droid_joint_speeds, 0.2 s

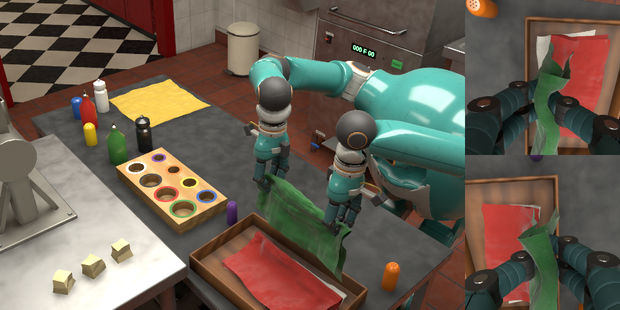R joints 134 43 -75 62 -76 105 48, 593 -71 193, 0 0 -100, -100 -6 0, 0, tips 0 -5 147, 12 5 147, -12 6 148. L joints 138 53 -84 70 -68 101 52, 584 124 197, 0 -1 -100, 100 5 0, 0, tips 0 9 146, 12 -3 147, -12 -2 147. Torso joints 363. Base. Camera 1241 551 902, -53 -62 -57, -76 65 0

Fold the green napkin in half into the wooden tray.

[0.00, 0.00, 0.00, 0.00, 0.00, 0.00, 0.00, 1.00, 0.000, 0.000, 0.000, 0.000, 0.000, 0.000, 0.000, 0.000, 0.000, 0.00, 0.00, 0.00, 0.01, 0.00, 0.00, 0.00, 1.00, 0.000, 0.000, 0.000, 0.000, 0.000, 0.000, 0.000, 0.000, 0.000, 0.000, 0.014, 0.049, 0.01]
